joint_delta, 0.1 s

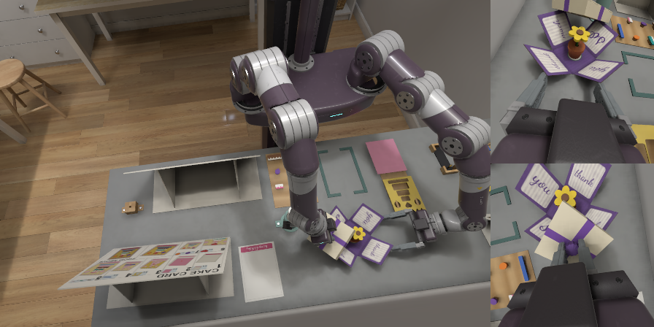R joints -11 47 31 80 66 29 -136, 479 -10 89, 5 46 -89, 100 -8 2, 24. L joints 24 97 -12 62 -131 -76 30, 497 207 43, -7 -83 -55, -100 8 1, 92. Torso joints 815. Base. Camera 668 -259 1005, -47 2 -88, 14 99 -5

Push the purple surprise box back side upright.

R486493493505494499521476 L493479507530513511490500 B500500500
